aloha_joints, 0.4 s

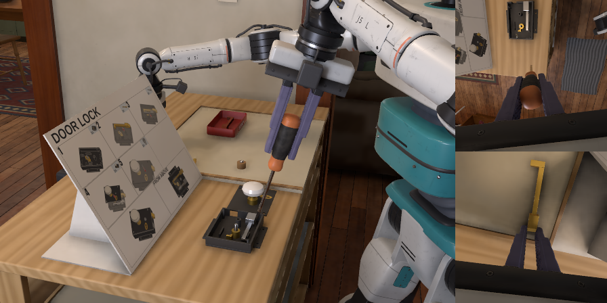R joints 75 31 -73 32 -104 84 -159, 614 -406 24, 0 0 -100, 37 93 0, 16. L joints 100 41 -76 117 94 -98 150, 425 131 266, 23 -7 -97, -93 29 -24, 29. Torso joints 383. Base. Camera 674 896 610, -18 -90 -40, -98 19 2
[1.752, 0.712, -1.331, 2.045, 1.643, -1.704, 2.616, 0.22, 1.306, 0.550, -1.282, 0.566, -1.812, 1.459, -2.768, 0.13, 0.383, 0.000, 0.000, 0.000]

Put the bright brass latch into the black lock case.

[1.753, 0.713, -1.330, 2.046, 1.643, -1.704, 2.617, 0.01, 1.347, 0.599, -1.281, 0.666, -1.808, 1.521, -2.714, 0.00, 0.383, 0.000, 0.000, 0.000]
